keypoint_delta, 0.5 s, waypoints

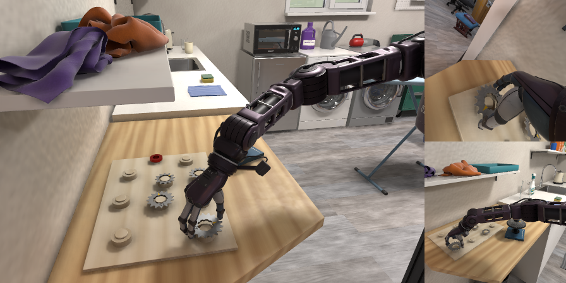R -17 414 459, -3 100 -2, -77 -3 -64, 69, tips 13 -2 105, 20 80 106, 6 80 105, -8 34 51, -18 34 46. Base. Camera 1335, 0 44 90, 100 0 0

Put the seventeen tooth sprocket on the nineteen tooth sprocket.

R500475501489500490512502509t500505501i500496501m500497500r500500500l500500500 B500500500
